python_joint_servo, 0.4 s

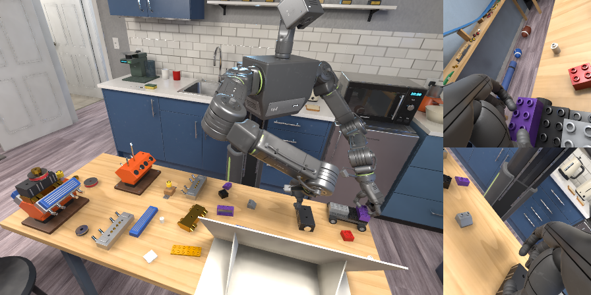R joints 90 43 -114 93 126 -77 -113, 417 -179 992, 0 0 -100, -87 50 0, 22, tips 13 15 90, 14 63 91, 5 37 62, -8 34 55, -18 33 50. L joints 33 31 -57 103 15 -74 58, 514 101 910, -1 -3 -100, -100 0 1, 17, tips 14 -19 91, 14 -59 91, 5 -38 53, -9 -36 47, -18 -35 43. Torso joints 841. Base. Camera 771 -655 1508, -75 42 -51, 46 89 4
right.servo_j([1.566, 0.754, -1.986, 1.619, 2.199, -1.343, -1.966])
right.gripper.move(0.022)
right.move_thumb(0.013, 0.015, 0.090)
right.move_index(0.014, 0.063, 0.091)
right.move_middle(0.005, 0.037, 0.062)
right.move_ring(-0.008, 0.034, 0.055)
right.move_little(-0.018, 0.033, 0.050)
left.servo_j([0.573, 0.537, -0.986, 1.802, 0.253, -1.294, 1.014])
left.gripper.move(0.017)
left.move_thumb(0.014, -0.019, 0.091)
left.move_index(0.014, -0.059, 0.091)
left.move_middle(0.005, -0.038, 0.053)
left.move_ring(-0.009, -0.036, 0.047)
left.move_little(-0.018, -0.035, 0.043)
torso.move(0.841)
base.move(0.000, 0.000, 0.000)

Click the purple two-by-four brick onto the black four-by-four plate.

right.servo_j([1.564, 0.748, -1.984, 1.606, 2.202, -1.348, -1.971])
right.move_thumb(0.013, 0.016, 0.090)
right.move_index(0.013, 0.063, 0.091)
right.move_ring(-0.008, 0.034, 0.056)
left.servo_j([0.549, 0.528, -0.997, 1.761, 0.213, -1.240, 1.024])
left.gripper.move(0.001)
left.move_thumb(0.013, -0.026, 0.088)
left.move_index(0.015, -0.052, 0.089)
left.move_little(-0.018, -0.035, 0.042)
